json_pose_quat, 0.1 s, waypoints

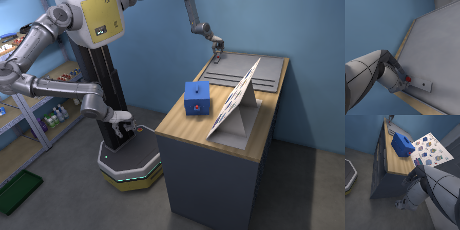R 550 -325 957, 0 0 -100, 34 94 0, 31, tips 13 18 134, 16 83 135, 7 47 80, -11 44 71. L 404 713 876, 0 0 -100, -51 -86 0, 13, tips 15 -30 134, 16 -72 135, 7 -47 80, -11 -44 71. Base. Camera 1301 -788 1700, -55 56 -62, 77 63 -11
{"right": {"position": [0.550, -0.325, 0.957], "rotation": [0.001, 0.173, 0.985, -0.002], "gripper": 0.031, "thumb": [0.013, 0.018, 0.134], "index": [0.016, 0.083, 0.135], "middle": [0.007, 0.047, 0.080], "ring": [-0.011, 0.044, 0.071]}, "left": {"position": [0.404, 0.713, 0.876], "rotation": [0.001, 0.965, -0.263, 0.000], "gripper": 0.013, "thumb": [0.015, -0.030, 0.134], "index": [0.016, -0.072, 0.135], "middle": [0.007, -0.047, 0.080], "ring": [-0.011, -0.044, 0.071]}, "base": [0.000, 0.000, 0.000]}

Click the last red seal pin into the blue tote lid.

{"right": {"rotation": [0.000, 0.171, 0.985, 0.000], "middle": [0.007, 0.048, 0.079], "ring": [-0.011, 0.043, 0.070]}, "left": {"position": [0.405, 0.711, 0.874], "rotation": [0.003, 0.964, -0.267, 0.000], "index": [0.016, -0.072, 0.136], "middle": [0.007, -0.046, 0.078], "ring": [-0.011, -0.044, 0.070]}}
